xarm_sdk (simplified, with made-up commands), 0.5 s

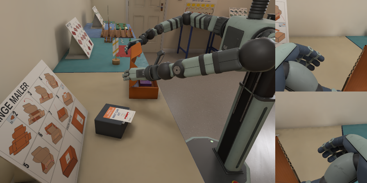R 601 -272 969, 15 83 -54, 99 -17 2, 60, tips 13 3 104, 18 75 105, 3 76 105, -11 75 103. L 608 83 971, 13 -83 -54, -99 -12 -4, 60, tips 13 -3 105, 18 -75 105, 3 -76 105, -11 -76 103. Base. Camera 649 845 1318, -7 -86 -50, -100 6 4
right.set_servo_cartesian([600.6, -272.5, 968.9, 177.4, -57.2, 82.5])
right.set_gripper_position(630)
right.move_thumb(12.8, 3.1, 104.2)
right.move_index(17.7, 75.2, 105.5)
right.move_middle(3.3, 75.7, 105.2)
right.move_ring(-10.7, 75.3, 102.5)
left.set_servo_cartesian([607.9, 83.4, 970.8, -175.9, -57.1, -86.3])
left.set_gripper_position(635)
left.move_thumb(12.8, -2.8, 104.8)
left.move_index(17.5, -75.4, 105.4)
left.move_middle(3.3, -75.7, 105.3)
left.move_ring(-10.7, -75.9, 102.5)
base.move(0.0, 0.0, 0.0)

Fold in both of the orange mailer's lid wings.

right.set_servo_cartesian([610.1, -270.8, 969.0, 177.4, -57.2, 82.5])
right.set_gripper_position(631)
right.move_thumb(12.1, 3.0, 104.2)
right.move_index(17.7, 75.4, 105.5)
right.move_middle(3.4, 76.1, 105.1)
right.move_ring(-10.7, 75.1, 102.5)
left.set_servo_cartesian([617.6, 82.0, 971.1, -176.0, -57.0, -86.2])
left.set_gripper_position(638)
left.move_thumb(13.1, -2.6, 104.7)
left.move_index(17.5, -75.6, 105.4)
left.move_middle(3.3, -75.9, 105.4)
left.move_ring(-10.6, -76.1, 102.5)
